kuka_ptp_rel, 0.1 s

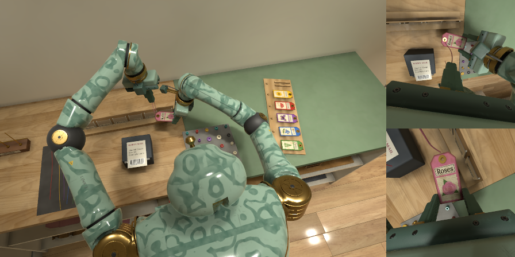R joints 85 13 -56 86 113 -123 34, 574 -11 114, 9 29 -95, 95 -31 -1, 49. L joints 126 20 -90 70 -104 119 -4, 573 74 264, -6 -21 -98, -30 -93 22, 0. Torso joints 204. Base. Camera 20 85 964, 48 -15 -86, -27 -96 2

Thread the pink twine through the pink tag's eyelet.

R: PTP_REL {A1 0.38, A2 -0.16, A3 -0.04, A4 -0.31, A5 0.28, A6 -0.11, A7 0.08}
R: GRIP(40.0)
